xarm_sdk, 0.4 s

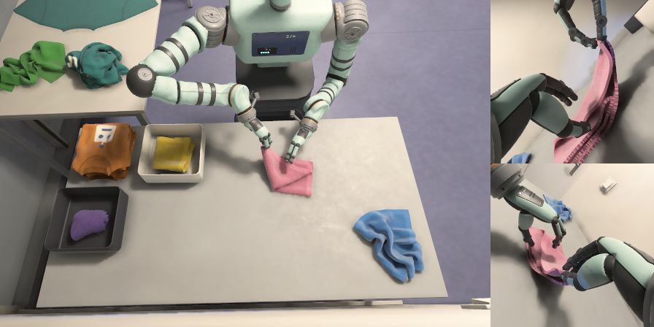R 415 -61 861, 20 15 -97, 78 57 24, 0, tips 14 35 103, 19 48 105, 3 47 104. L 446 35 810, 54 -29 -79, -70 37 -62, 40, tips 12 -13 104, 18 -65 105, 3 -66 105. Base. Camera 926 -114 1797, -42 -2 -91, 2 100 -3
right.set_servo_cartesian([415.1, -61.1, 861.1, 165.8, -0.2, 126.3])
right.set_gripper_position(0)
right.move_thumb(14.0, 35.4, 102.9)
right.move_index(18.6, 48.3, 104.9)
right.move_middle(3.5, 46.9, 103.9)
left.set_servo_cartesian([446.1, 35.5, 810.0, -142.0, -0.1, -117.7])
left.set_gripper_position(420)
left.move_thumb(12.4, -13.2, 104.4)
left.move_index(18.2, -65.2, 105.4)
left.move_middle(3.1, -66.1, 105.5)
base.move(0.0, 0.0, 0.0)

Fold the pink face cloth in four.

right.set_servo_cartesian([415.1, -61.1, 861.2, 165.8, -0.1, 126.3])
right.move_thumb(14.7, 45.3, 98.6)
right.move_index(17.2, 38.8, 101.2)
right.move_middle(3.6, 44.7, 102.8)
left.set_servo_cartesian([446.8, 28.9, 806.7, -140.6, 0.2, -116.8])
left.set_gripper_position(419)
left.move_thumb(12.6, -13.6, 104.4)
left.move_index(18.1, -65.4, 105.4)
left.move_middle(3.2, -65.3, 105.4)
base.move(0.2, 0.1, 0.0)
